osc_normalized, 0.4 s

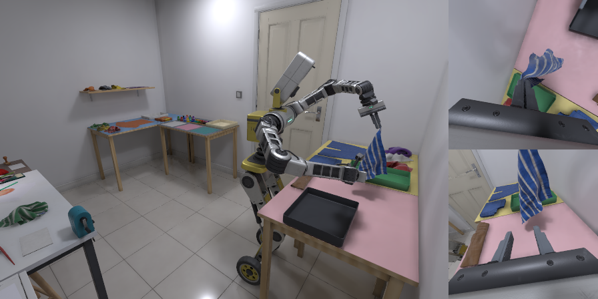R 470 -138 954, 14 92 -37, 99 -14 1, 43. L 542 85 1149, 46 -5 -89, -89 -1 -46, 2. Base. Camera 428 -1255 1429, -49 80 -34, 86 51 -2

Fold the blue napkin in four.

[0.053, 0.106, -0.044, 0.165, -0.017, -0.014, 0.23, -0.036, 0.075, 0.150, 0.065, -0.067, -0.180, 1.00, 0.000, 0.000, 0.000]
